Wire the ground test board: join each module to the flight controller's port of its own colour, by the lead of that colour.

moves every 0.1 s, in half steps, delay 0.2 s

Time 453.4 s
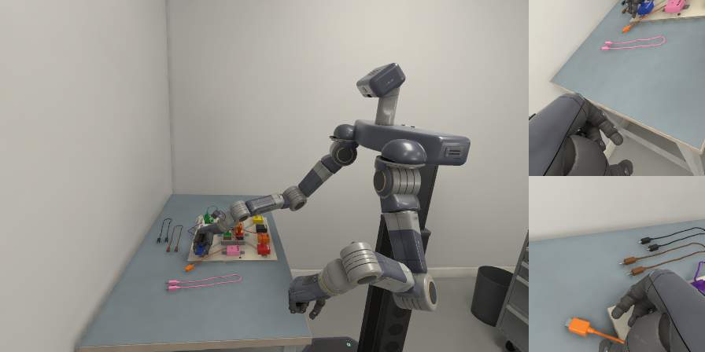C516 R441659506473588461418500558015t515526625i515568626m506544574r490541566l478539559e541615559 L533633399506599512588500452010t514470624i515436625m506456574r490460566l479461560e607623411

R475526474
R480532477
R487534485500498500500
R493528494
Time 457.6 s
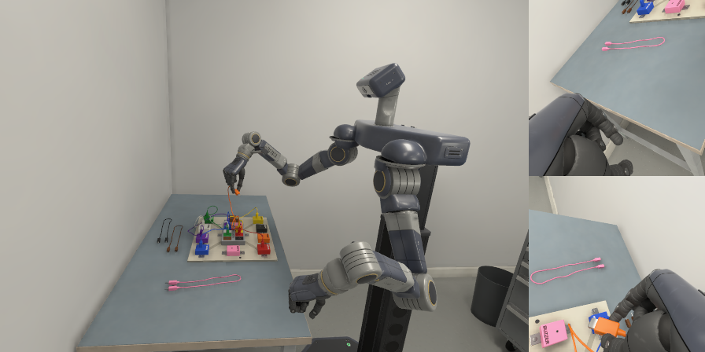C516 R474602538502600498438500421005t515532624i516560626m507545563r490543556l478542551e541598593 L533633400506599512588500452010t514470624i515436625m506456574r490460566l479461560e607623411

R553582549505446515500e568542509
R545594545503452513500e566546498
R537604537502460511500e562544487
R530608529502470511500e555540482
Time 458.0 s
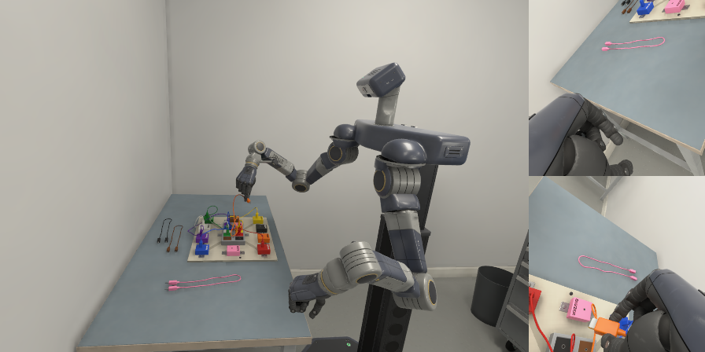C516 R487617551488599501482499402005t515532624i516560626m507545563r490543556l478542551e555607597 L533633400506599512588500452010t514470624i515436625m506456574r490460566l479461560e607623411

R522608519501478506500
R515604514501484504500
R508586508
R505564503
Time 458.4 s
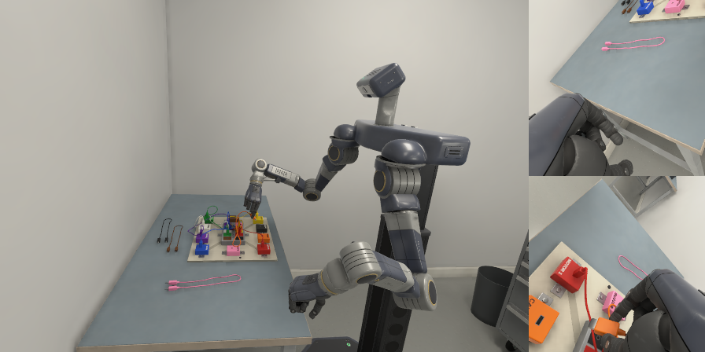C516 R493641557481598498507499400005t515532624i516560626m507545563r490543556l478542551e568616593 L533633400506599512588500452010t514470624i515436625m506456574r490460566l479461560e607623411

R502534500500498500500t502513496i502488496
Rt501508498i501492498
Rt501507498i501494498
Rm500499501r500500501l501499501
